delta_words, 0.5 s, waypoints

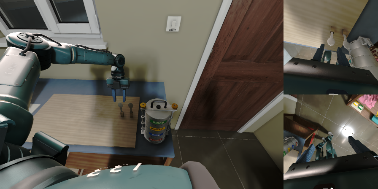R 448 234 0, -1 100 0, 62 1 -78, 110. L -123 447 441, -2 94 -34, 100 0 -6, 42. Base. Head 23 43. Camera 613, 0 68 73, 100 0 0

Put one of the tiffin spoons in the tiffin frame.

R right 0 L left 1 down 44 tipaway 0 E499500
